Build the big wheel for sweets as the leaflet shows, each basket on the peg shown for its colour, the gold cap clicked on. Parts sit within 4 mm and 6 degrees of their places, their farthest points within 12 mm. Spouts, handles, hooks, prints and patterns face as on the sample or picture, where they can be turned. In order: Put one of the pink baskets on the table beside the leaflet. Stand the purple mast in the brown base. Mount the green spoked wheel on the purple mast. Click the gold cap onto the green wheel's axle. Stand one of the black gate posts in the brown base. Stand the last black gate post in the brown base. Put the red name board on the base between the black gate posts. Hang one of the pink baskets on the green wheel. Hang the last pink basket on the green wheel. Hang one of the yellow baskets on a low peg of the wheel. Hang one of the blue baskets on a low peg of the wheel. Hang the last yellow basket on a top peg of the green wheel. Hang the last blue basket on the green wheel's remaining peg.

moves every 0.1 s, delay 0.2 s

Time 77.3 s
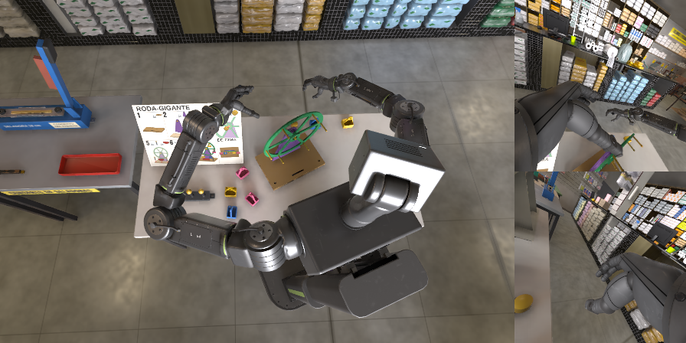C569 R559774450473596504421475556043t513512605i520567605m505567605r492534556l482533550e623705379 L498680377587547517519500402081t513510603i518411604m503411605r489410602l476412586e435702290

R471530456498489483500
R476523460499490486500
R484515471499493491500
R492508483
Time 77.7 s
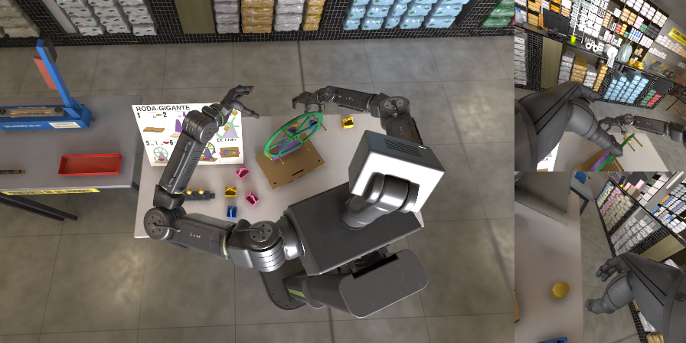C569 R550787436494600500411494545043t513512605i520567605m505567605r492534556l482533550e614702382 L497680377587547517519500402081t513510603i518411604m503411605r489410602l476412586e435702290

R497502493500499498500
hold
hold
hold
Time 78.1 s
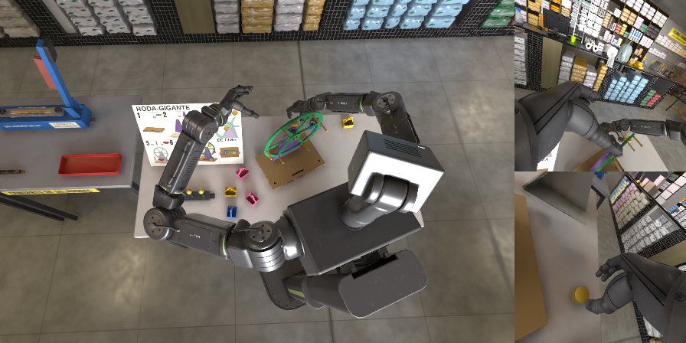C569 R547790430500600500409500541043t513512605i520567605m505567605r492534556l482533550e612700383 L497680377587547517519500402081t513510603i518411604m503411605r489410602l476412586e435702290

R500508498499501500500
R500517497
R500524497500502500500
R501525498
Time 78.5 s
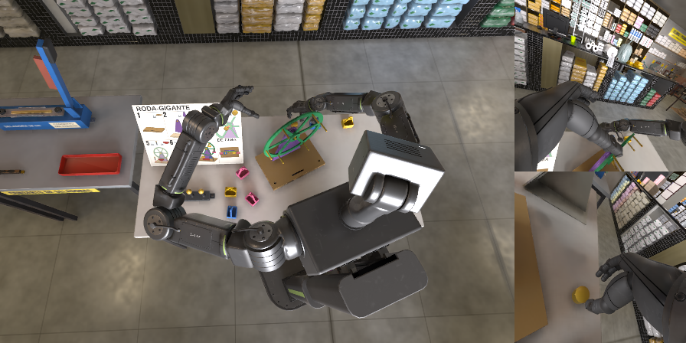C569 R547791430500600499409500542043t513512605i520567605m505567605r492534556l482533550e611702382 L497680377587547517519500402081t513510603i518411604m503411605r489410602l476412586e435702290

R501523498
R501520498
R501513499
hold
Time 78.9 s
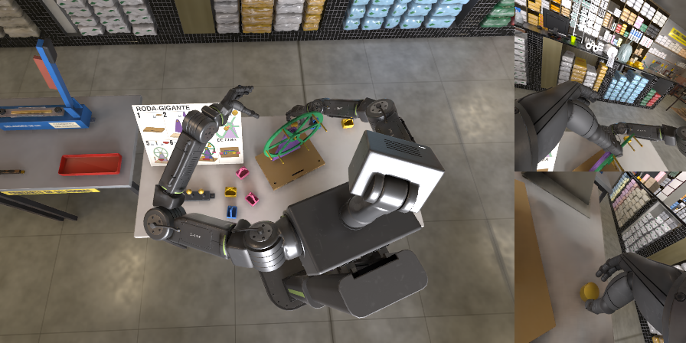C569 R547800430500600499410500543043t513512605i520567605m505567605r492534556l482533550e608710379 L497680377587547517519500402081t513510603i518411604m503411605r489410602l476412586e435702290

hold
Rt500503500i500498500m500498500
Rt500508500i500492500m500492500
Rt500512500i500488500m500488500
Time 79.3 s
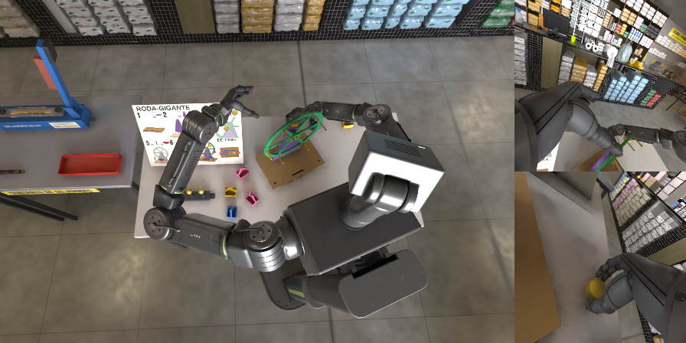C569 R547803430500600499410500543043t513512605i520567605m505567605r492534556l482533550e607712378 L497680377587547517519500402081t513510603i518411604m503411605r489410602l476412586e435702290

Rt500512500i500488500m500488500
Rt500509500i500492500m500491500
Rt501507498i500499499m500500499r500500499
Rt502514495i499497498m500498497r500500497l501500498
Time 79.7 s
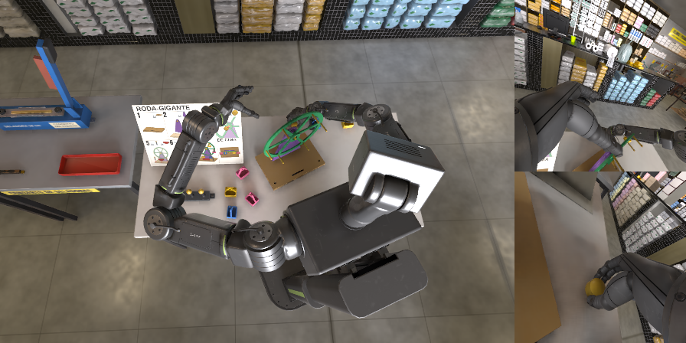C569 R547803430500600499410500543026t512519605i520557606m505557606r492534556l482533550e607712378 L497680377587547517519500402081t513510603i518411604m503411605r489410602l476412586e435702290

Rt502519493i499494497m500495496
Rt501516495m500493497
Rt501516495i499489497m500490497r500500498l501500498
Rt501516496r500500498
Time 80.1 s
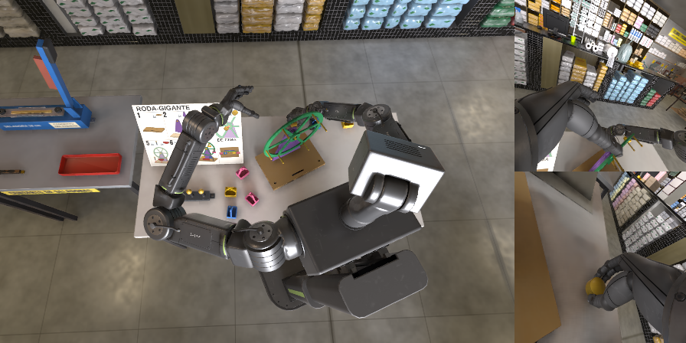C569 R547803430500600499410500543025t513522604i520559605m505559605r492534553l482533548e607712378 L497680377587547517519500402081t513510603i518411604m503411605r489410602l476412586e435702290

Ri498489498r500500498l501500498
hold
Rt502518495i498491498m499492498r500500498l500500498
hold
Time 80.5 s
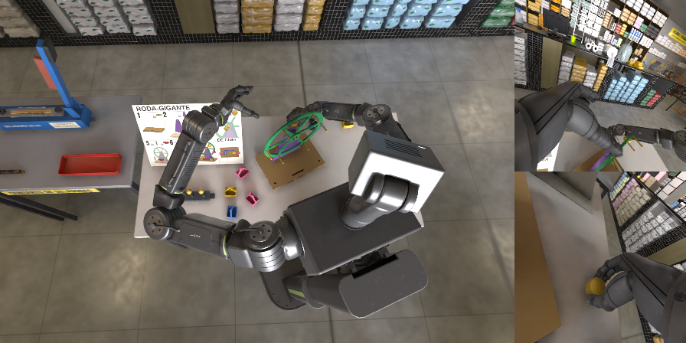C569 R547803430500600499410500543024t513521604i520558605m505558605r492534551l483533546e607712378 L497680377587547517519500402081t513510603i518411604m503411605r489410602l476412586e435702290

hold
R500498498r500501498l500501499
hold
hold
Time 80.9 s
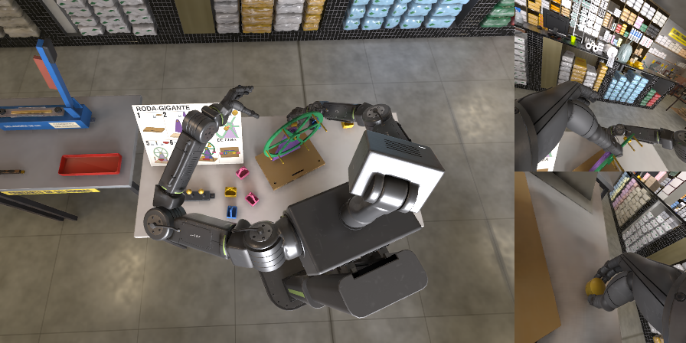C569 R547803430500600499410500543024t513521604i520558605m504557605r492534550l482533544e607712378 L497680377587547517519500402081t513510603i518411604m503411605r489410602l476412586e435702290

R500498499
Rr499501499l500501499
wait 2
R500488499 L508510504503504503500t500496501i500505501m500505500r500505500l500503502
R500478499500500501500 L516521510505508505500
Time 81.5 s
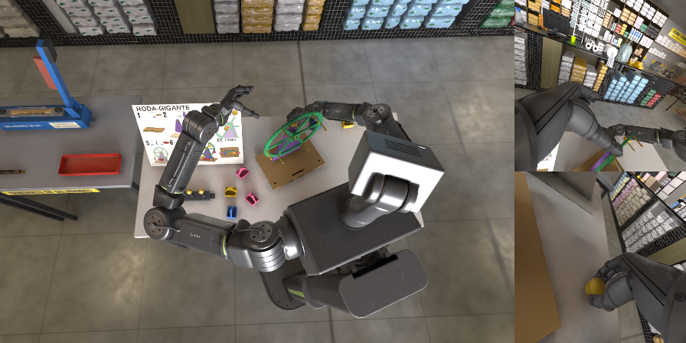C569 R547802430500600499410500543024t513521604i520558605m504557605r491535548l482535543e607711379 L497680377587547517519500402081t513510603i518411604m503411605r489410602l476412586e435702290

R499469502500498504500 L525534516508512508500i500506501m500505500r500505500l500503502
R497467506499495508500 L531542521509515510500t500494500i500505500m500505500r500505500l500504502
R494469511500492513500 L533546523510517510500t500494500i500505500m500505500r500505500l500504502
R493474513500490518500 L533547524509519510500t500495500i500504500m500505500r500505500
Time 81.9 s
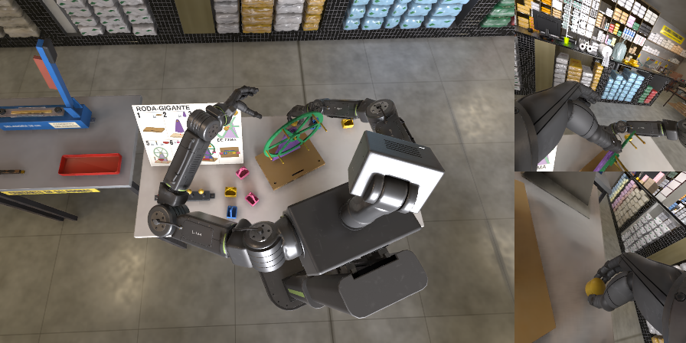C569 R546795430498600499409498542024t513521604i520558605m504557605r491535548l482535543e611706381 L503688381585551512509507401077t513506604i518417606m503416605r490416602l476415588e439708295

R494479513501489520500 L532548523508519510500t500495500i500504500m500505500r500505500l500503501
R498483509501489522500 L530548522508519510500t500494500i500504500m500505500r500505500l500504501
R506488499502491523500 L528548520508519511500i500504500m500505500r500505500
R516491487504493523500 L526547518509519511500t500495500i500504500m500505500r500505500l500505502
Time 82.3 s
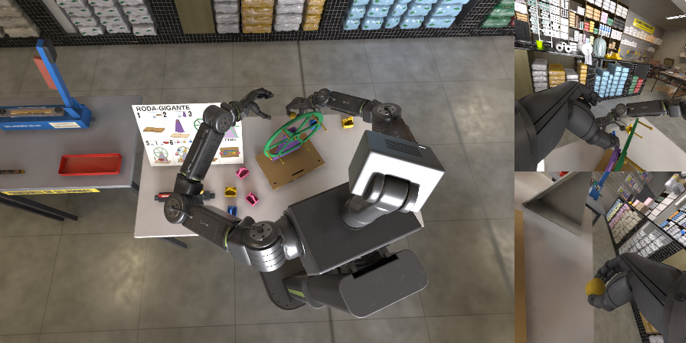C569 R543787435479598498407480531024t513521604i520558605m504557605r491535548l482535543e612713377 L513705389580560499486517402063t513499604i518423606m503422605r490422602l477420590e448715305

R529495473505495523500 L524546515509519511500t500495500i500504500m500505500r500505500l500510501
R539498461506497522500 L522544513509519511500t500495500i500504500m500505500r500505500l500509501
R546502452507499519500 L519542510509519511500t500495500i500504500m500505500r500505500
R548503448507501516500 L515540508509519511500t500496500i500505500m500505500r500505500l500505500
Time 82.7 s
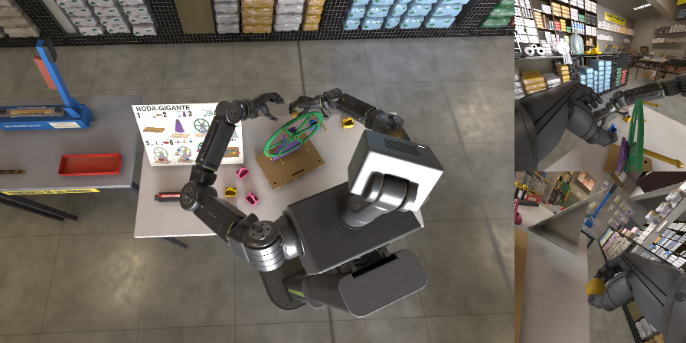C569 R548784431454589499413455522024t513521604i520558605m504557605r491535548l482535543e623721370 L522722395570570488461523411052t513493604i518428605m504429605r490428602l477430592e458719314

R548504446507503514500 L512538506509519511500t500496500i500505500m500505500r500505500l500505500
R548505445507504513500 L509537504509519511500t500496500i500505500m500505500r500505500l500505500
R547506444509506512500 L508535503509519510500t500496500i500505500m500505500r500505500l500505500
R545505444512507510500t501518495m501492497r500501499 L507534502509519510500t500496500i500505500m500505500r500505500l500505500e518492518
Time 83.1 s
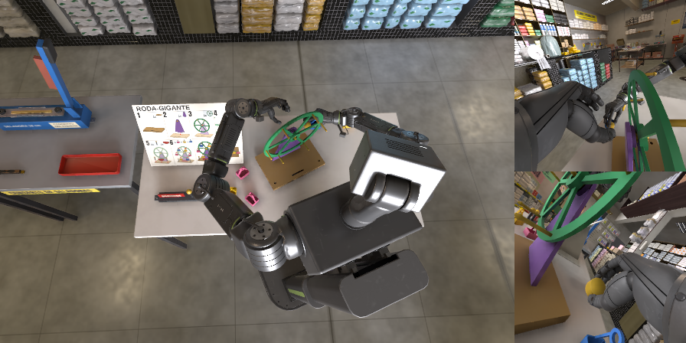C569 R564784414438578507424438519024t513521604i520558605m504557605r491535548l482535543e644726354 L527736398557580481439525425041t513488604i517434605m504435605r490435602l477436592e466720321

R539504450515509508500 L506529501508517508500t500496500i500506500m500505500r500505500l500505500e513488517
R530502458517511505500 L504522501506514507500t500496500i500506500m500505500r500505500l500505500e510487514
R519499469518513502500 L501513500t500496500i500506500m500505500r500505500l500505500e506491510
R508497479519514499500 L500506499502504502500t500496500i500506500m500505500r500505500l500505500
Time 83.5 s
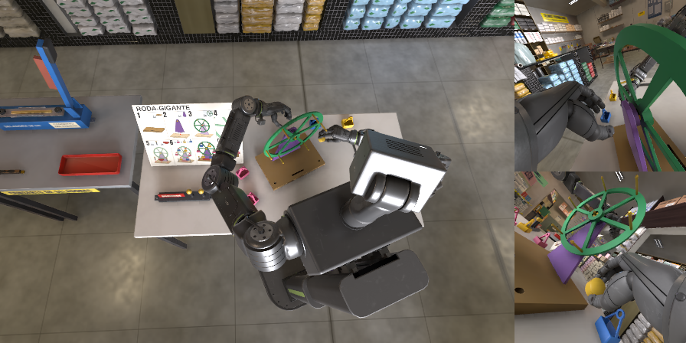C569 R579785398431568524434427515024t512521604i520558605m505557605r491536547l482535543e657727336 L529748399543587478422524442029t513483604i517441606m504441605r490441602l477442592e471717326

R499495487519514497500 L499501499501501501500t500495500i500506500m500505500r500505500l500505500
R491492492519514497500 Lt500495500i500506500m500505500r500505500l500505500
R484487492519514498500 Lt500495500i500506500m500505500r500505500l500505500
R477482489519514499500 Lt500495500i500506500m500505500r500505500l500505500
